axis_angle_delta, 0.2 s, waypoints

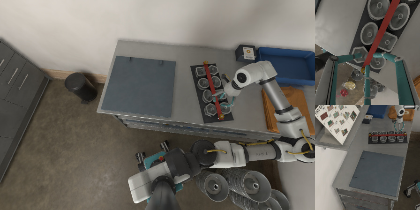R 270 -519 124, 0 0 -100, -40 -92 0, 42, tips 0 -28 199, 24 14 199, -24 13 199. Base. Camera 115 -33 912, 33 -13 -93, -38 -92 -1

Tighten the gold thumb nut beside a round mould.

position: -4.1 0.4 -1.1; rotation: 0.00 0.00 1.00 32.0; gripper: 4.3; thumb: 0.0 0.1 0.0; index: 0.0 0.0 0.0; middle: 0.0 0.0 0.0
base: 0.0 0.0 0.0
